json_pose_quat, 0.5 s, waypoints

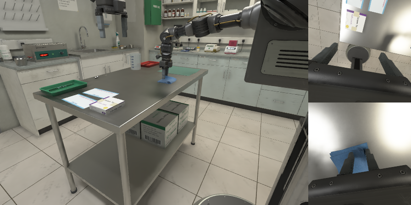R 674 -412 883, 5 1 -100, 0 -100 -1, 30. L 623 110 1180, 0 0 -100, 0 -100 0, 110. Camera 111 616 1191, 49 -77 -40, -84 -54 0
{"right": {"position": [0.674, -0.412, 0.883], "rotation": [0.003, -1.000, 0.000, -0.025], "gripper": 0.030}, "left": {"position": [0.623, 0.110, 1.180], "rotation": [0.000, -1.000, 0.000, 0.001], "gripper": 0.110}}

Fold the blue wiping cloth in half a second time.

{"right": {"position": [0.672, -0.435, 0.879], "rotation": [0.003, -1.000, -0.001, -0.026]}}
